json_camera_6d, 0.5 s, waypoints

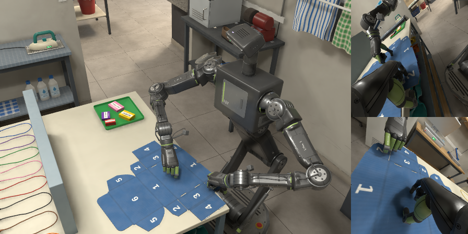R -11 274 1597, 0 81 59, 26 57 -78, 28, tips 14 17 115, 16 76 116, 6 43 73, -9 40 65, -21 39 59. L 191 335 1537, -10 73 68, 69 54 -48, 26, tips 16 -18 106, 17 -74 106, 6 -44 74, -10 -40 66, -21 -39 60. Base. Camera 1180, 0 -80 -60
{"right": {"position": [-0.011, 0.274, 1.597], "rotation": [0.966, -0.150, 0.209, 0.257, 0.567, -0.783], "gripper": 0.028, "thumb": [0.014, 0.017, 0.115], "index": [0.016, 0.076, 0.116], "middle": [0.006, 0.043, 0.073], "ring": [-0.009, 0.040, 0.065], "little": [-0.021, 0.039, 0.059]}, "left": {"position": [0.191, 0.335, 1.537], "rotation": [0.715, -0.424, 0.556, 0.693, 0.540, -0.478], "gripper": 0.026, "thumb": [0.016, -0.018, 0.106], "index": [0.017, -0.074, 0.106], "middle": [0.006, -0.044, 0.074], "ring": [-0.010, -0.040, 0.066], "little": [-0.021, -0.039, 0.060]}, "base": [0.000, 0.000, 0.000]}

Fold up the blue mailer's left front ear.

{"right": {"position": [-0.011, 0.283, 1.609], "rotation": [0.967, -0.155, 0.201, 0.254, 0.579, -0.774], "gripper": 0.039, "thumb": [0.016, 0.010, 0.117], "index": [0.015, 0.084, 0.118], "middle": [0.006, 0.043, 0.073], "ring": [-0.009, 0.040, 0.064], "little": [-0.021, 0.039, 0.058]}, "left": {"position": [0.180, 0.319, 1.540], "rotation": [0.715, -0.427, 0.554, 0.687, 0.576, -0.443], "gripper": 0.028, "thumb": [0.016, -0.018, 0.106], "index": [0.016, -0.079, 0.109], "middle": [0.006, -0.043, 0.074], "ring": [-0.010, -0.040, 0.066], "little": [-0.021, -0.039, 0.059]}, "base": [0.000, 0.000, 0.000]}
